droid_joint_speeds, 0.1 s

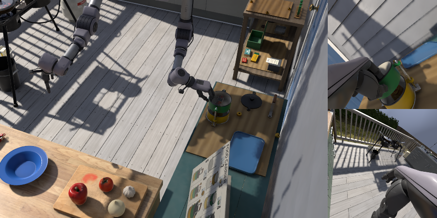R joints 53 6 33 -20 -109 142, 576 -420 260, 13 -3 -99, -84 -53 -9, 96, tips 15 -12 123, 26 105 124, 5 106 125, -16 106 122, -40 102 103. L joints -1 -2 76 -65 -83 103, 380 415 134, -1 43 -90, -1 -90 -43, 0, tips 16 -40 123, 21 -53 125, 5 -51 125, -12 -42 56, -28 -40 51. Torso joints 708. Base. Camera 1830 454 1500, -69 -14 -71, -20 98 1

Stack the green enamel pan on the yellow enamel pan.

[0.00, 0.00, 0.00, 0.00, 0.00, 0.00, 0.00, 0.000, 0.000, 0.000, 0.000, 0.000, 0.000, 0.000, 0.000, 0.000, 0.000, 0.000, 0.000, 0.000, 0.000, 0.000, 0.07, 0.02, -0.33, -0.02, 0.11, 0.24, 1.00, 0.000, 0.000, 0.000, 0.000, 0.000, 0.000, 0.000, 0.000, 0.000, 0.000, 0.000, 0.000, 0.000, 0.000, 0.000, 0.000, 0.000, 0.000, 0.00]
